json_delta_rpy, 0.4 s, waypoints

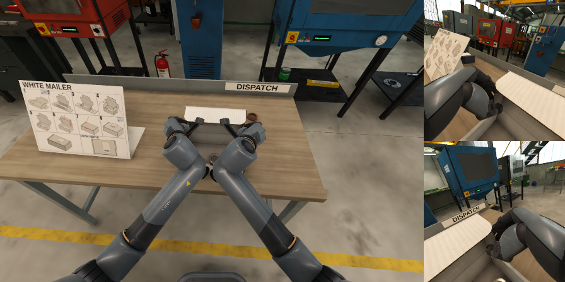R 589 -113 975, 71 23 -67, 39 -91 10, 19, tips 17 29 123, 25 64 125, 6 64 125, -14 64 121. L 608 94 973, 65 -36 -67, -56 -82 -11, 19, tips 17 -29 124, 25 -65 124, 6 -64 125, -14 -64 121. Base. Head 0 50. Camera 127 0 1464, 64 0 -77, 0 -100 0

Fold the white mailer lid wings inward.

{"right": {"position": {"x": 0.5, "y": 0.5, "z": -0.7}, "rotation": {"roll": 0.0, "pitch": 0.1, "yaw": 0.1}, "grip": 0.18, "thumb": {"thumb_x": 0.1, "thumb_y": -0.2, "thumb_z": 0.3}, "index": {"index_x": 0.1, "index_y": -2.8, "index_z": -0.2}, "middle": {"middle_x": 0.0, "middle_y": 0.1, "middle_z": 0.0}, "ring": {"ring_x": 0.3, "ring_y": -0.6, "ring_z": 0.0}}, "left": {"position": {"x": 0.1, "y": -1.4, "z": -0.3}, "rotation": {"roll": 0.0, "pitch": 0.0, "yaw": -0.3}, "grip": 0.16, "thumb": {"thumb_x": 0.3, "thumb_y": 0.1, "thumb_z": 0.0}, "index": {"index_x": -1.0, "index_y": 5.6, "index_z": -1.0}, "middle": {"middle_x": 0.0, "middle_y": -0.1, "middle_z": 0.0}, "ring": {"ring_x": 0.2, "ring_y": 0.2, "ring_z": 0.0}}}
